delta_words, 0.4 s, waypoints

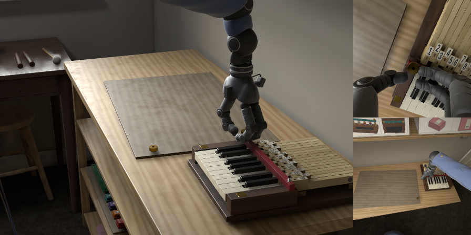R 161 637 1447, 0 100 0, 57 0 -82, 17, tips 0 -20 156, 15 21 159, -15 18 158. Base. Camera 714, 0 37 93, 100 1 0

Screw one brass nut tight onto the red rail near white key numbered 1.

R away 1 ccw 4 open 6t500495502i500501501m500504502 B500500500
